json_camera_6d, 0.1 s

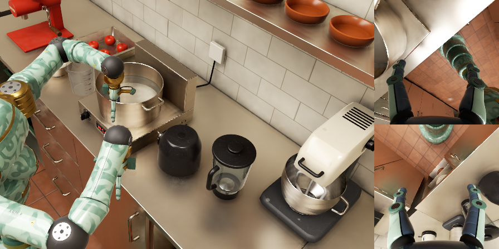R -180 159 1027, -8 72 69, 4 -69 73, 83, tips 0 -50 96, 0 49 97. L -238 -50 1254, -8 72 69, -4 69 -73, 83, tips 0 50 96, 0 -49 97. Camera 1120, 7 -72 -69
{"right": {"position": [-0.180, 0.159, 1.027], "rotation": [-0.996, -0.083, -0.024, 0.040, -0.685, 0.727], "gripper": 0.083, "thumb": [0.000, -0.050, 0.096], "index": [0.000, 0.049, 0.097]}, "left": {"position": [-0.238, -0.050, 1.254], "rotation": [0.996, 0.084, 0.022, -0.042, 0.686, -0.726], "gripper": 0.083, "thumb": [0.000, 0.050, 0.096], "index": [0.000, -0.049, 0.097]}}

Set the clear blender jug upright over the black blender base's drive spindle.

{"right": {"position": [-0.182, 0.175, 1.042], "rotation": [-0.996, -0.083, -0.023, 0.040, -0.686, 0.726], "gripper": 0.083, "thumb": [0.000, -0.049, 0.096], "index": [0.000, 0.049, 0.097]}, "left": {"position": [-0.239, -0.034, 1.269], "rotation": [0.996, 0.083, 0.022, -0.041, 0.687, -0.726], "gripper": 0.083, "thumb": [0.000, 0.050, 0.096], "index": [0.000, -0.049, 0.097]}}
